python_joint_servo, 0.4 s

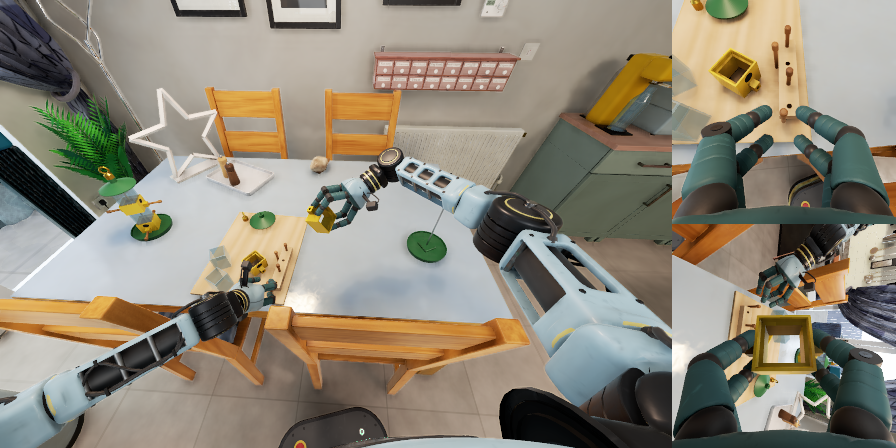R joints 76 30 -82 52 142 -78 -84, 566 -71 263, -19 86 -48, 2 49 87, 51, tips 19 -33 131, 19 34 131, -19 33 131, -19 -33 131. L joints 33 51 -69 117 14 -54 146, 486 128 90, 63 -23 -74, -34 -94 0, 23, tips 19 20 131, 19 -20 131, -19 -20 131, -19 19 131. Torso joints 749. Base. Head -11 46. Camera 134 -16 681, 68 -14 -72, -20 -98 0
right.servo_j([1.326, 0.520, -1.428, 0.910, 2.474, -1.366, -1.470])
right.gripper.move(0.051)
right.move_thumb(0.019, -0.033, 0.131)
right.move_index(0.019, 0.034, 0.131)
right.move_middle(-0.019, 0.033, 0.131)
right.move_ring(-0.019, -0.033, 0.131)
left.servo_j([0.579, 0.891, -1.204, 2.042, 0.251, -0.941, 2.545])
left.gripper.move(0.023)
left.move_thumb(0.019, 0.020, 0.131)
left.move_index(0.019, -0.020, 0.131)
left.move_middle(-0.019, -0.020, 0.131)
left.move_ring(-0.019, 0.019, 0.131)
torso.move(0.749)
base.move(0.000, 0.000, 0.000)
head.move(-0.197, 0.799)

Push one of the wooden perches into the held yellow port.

right.servo_j([1.316, 0.459, -1.400, 0.871, 2.477, -1.311, -1.443])
right.gripper.move(0.036)
right.move_thumb(0.019, -0.013, 0.126)
right.move_index(0.019, 0.001, 0.120)
right.move_middle(-0.019, 0.001, 0.120)
right.move_ring(-0.019, -0.002, 0.121)
left.gripper.move(0.024)
left.move_index(0.019, -0.019, 0.131)
left.move_ring(-0.019, 0.020, 0.131)
